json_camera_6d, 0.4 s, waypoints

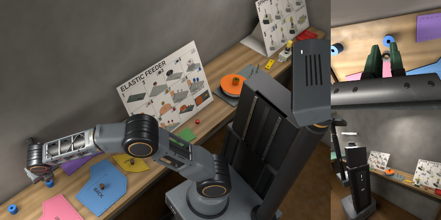R -433 229 1144, -24 44 86, 71 -53 47, 17. Base. Camera 1906, 0 -66 -75
{"arm": {"position": [-0.433, 0.229, 1.144], "rotation": [-0.659, -0.729, 0.184, 0.711, -0.525, 0.468], "gripper": 0.017}, "base": [0.000, 0.000, 0.000]}

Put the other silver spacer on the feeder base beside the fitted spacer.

{"arm": {"position": [-0.313, 0.148, 1.149], "rotation": [-0.692, -0.703, 0.164, 0.677, -0.553, 0.485], "gripper": 0.000}, "base": [0.000, 0.000, 0.000]}
